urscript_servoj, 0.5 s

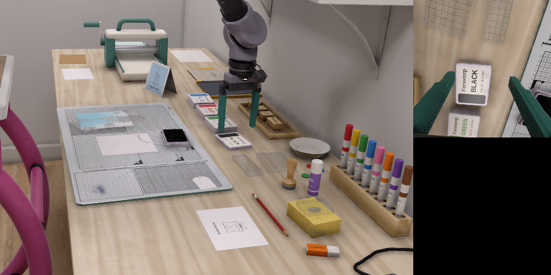R joints -3 65 20 79 -40 48 -77, 875 85 834, 0 0 -100, -99 -13 0, 80. Camera 404 -1141 1328, 28 88 -38, 96 -28 6
servoj([-0.0605, 1.1264, 0.3480, 1.3714, -0.7024, 0.8440, -1.3353])
rq_move(0)

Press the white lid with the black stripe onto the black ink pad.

servoj([-0.1332, 1.1750, 0.3502, 1.2626, -0.7048, 0.9107, -1.3363])
